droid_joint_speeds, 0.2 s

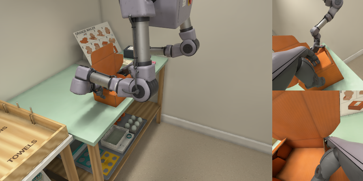R joints -27 -2 109 43 -56 10, 287 -101 792, -12 78 -61, 96 -7 -28, 96, tips 15 -38 106, 29 132 104, 5 134 105, -19 133 102, -45 125 81. L joints -17 12 111 73 -88 -83, 270 129 836, -2 -42 -91, -4 91 -42, 44, tips 15 -17 124, 23 -76 125, 5 -76 124, -14 -77 122, -35 -78 109. Torso joints 624. Base. Camera -287 881 1430, 37 -76 -53, -90 -44 -1

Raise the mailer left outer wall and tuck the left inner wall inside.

[0.00, -0.01, 0.00, 0.00, 0.00, 0.00, 0.00, 0.000, 0.000, 0.000, 0.000, 0.000, 0.000, 0.000, 0.000, 0.000, 0.000, 0.000, 0.000, 0.000, 0.000, 0.000, 0.02, -0.44, 0.05, -0.58, -0.23, -0.10, 0.48, 0.001, 0.006, -0.001, 0.000, -0.010, 0.001, 0.000, -0.006, 0.001, 0.000, 0.000, 0.000, 0.001, -0.005, 0.000, 0.000, 0.000, 0.000, 0.00]
